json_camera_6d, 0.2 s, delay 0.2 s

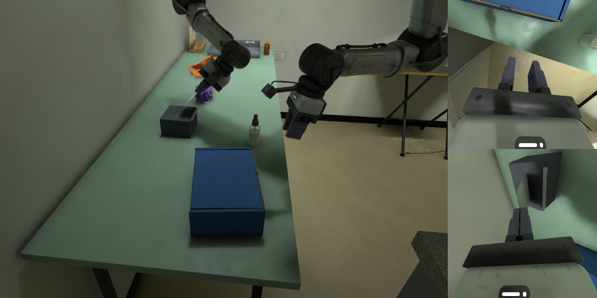R -83 -210 999, -70 52 48, 69 65 31, 0. L 175 -48 727, -23 81 54, -3 -56 83, 26. Base. Camera 1355, 1 -83 -56
{"right": {"position": [-0.083, -0.210, 0.999], "rotation": [0.152, -0.550, 0.821, 0.694, 0.651, 0.307], "gripper": 0.000}, "left": {"position": [0.175, -0.048, 0.727], "rotation": [-0.972, -0.175, -0.157, -0.033, -0.560, 0.828], "gripper": 0.026}, "base": [0.000, 0.000, 0.000]}

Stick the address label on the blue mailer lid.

{"right": {"position": [-0.082, -0.213, 0.996], "rotation": [0.153, -0.549, 0.822, 0.692, 0.654, 0.307], "gripper": 0.000}, "left": {"position": [0.174, -0.048, 0.726], "rotation": [-0.972, -0.175, -0.157, -0.033, -0.560, 0.828], "gripper": 0.026}, "base": [0.000, 0.000, 0.000]}
